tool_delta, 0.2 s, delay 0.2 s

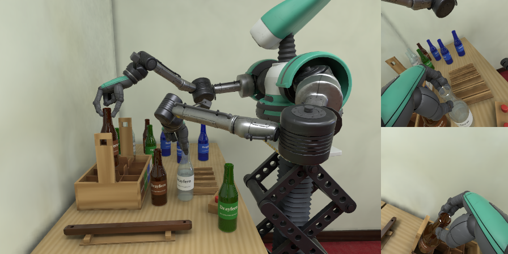R -274 130 815, -10 95 -29, -99 -11 -2, 21, tips 15 29 124, 24 65 125, 6 65 125, -10 43 56, -22 41 51. L -20 246 796, 21 94 27, 16 24 -96, 20, tips 15 -29 124, 24 -65 125, 5 -63 124, -11 -43 56, -22 -42 51. Base. Camera 1238, 0 21 98, 100 1 0

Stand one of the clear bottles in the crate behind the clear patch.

R497500507500500500485t502523492i498490497m500489496r500500500l500500500 L500499499500500500485t502477492i498514496m500509496r500500500l501500500 B500500500
